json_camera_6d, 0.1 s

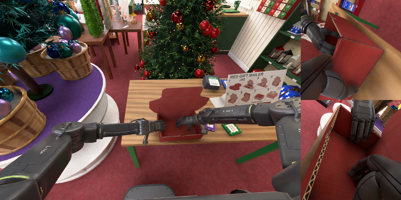R 214 184 737, -1 66 75, -95 -25 21, 53, tips 11 6 104, 17 71 105, 4 71 105, -11 73 102, -23 74 92. L 48 184 727, -6 26 96, -99 10 -9, 14, tips 12 -36 104, 18 -62 104, 3 -63 104, -10 -65 102, -23 -66 92. Base. Head -3 49. Camera 689, 0 -66 -75
{"right": {"position": [0.214, 0.184, 0.737], "rotation": [-0.326, 0.711, -0.623, -0.945, -0.251, 0.208], "gripper": 0.053, "thumb": [0.011, 0.006, 0.104], "index": [0.017, 0.071, 0.105], "middle": [0.004, 0.071, 0.105], "ring": [-0.011, 0.073, 0.102], "little": [-0.023, 0.074, 0.092]}, "left": {"position": [0.048, 0.184, 0.727], "rotation": [0.120, 0.960, -0.252, -0.991, 0.101, -0.087], "gripper": 0.014, "thumb": [0.012, -0.036, 0.104], "index": [0.018, -0.062, 0.104], "middle": [0.003, -0.063, 0.104], "ring": [-0.010, -0.065, 0.102], "little": [-0.023, -0.066, 0.092]}, "base": [0.000, 0.000, 0.000], "head": [-0.048, 0.850]}

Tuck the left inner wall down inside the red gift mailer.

{"right": {"position": [0.215, 0.192, 0.745], "rotation": [-0.323, 0.709, -0.627, -0.946, -0.252, 0.203], "gripper": 0.051, "thumb": [0.013, 0.007, 0.105], "index": [0.018, 0.071, 0.106], "middle": [0.004, 0.071, 0.105], "ring": [-0.011, 0.072, 0.102], "little": [-0.023, 0.073, 0.092]}, "left": {"position": [0.050, 0.174, 0.718], "rotation": [0.124, 0.942, -0.312, -0.991, 0.101, -0.087], "gripper": 0.047, "thumb": [0.013, -0.010, 0.103], "index": [0.018, -0.072, 0.105], "middle": [0.003, -0.073, 0.105], "ring": [-0.010, -0.072, 0.102], "little": [-0.023, -0.071, 0.092]}, "base": [0.000, 0.000, 0.000], "head": [-0.048, 0.850]}
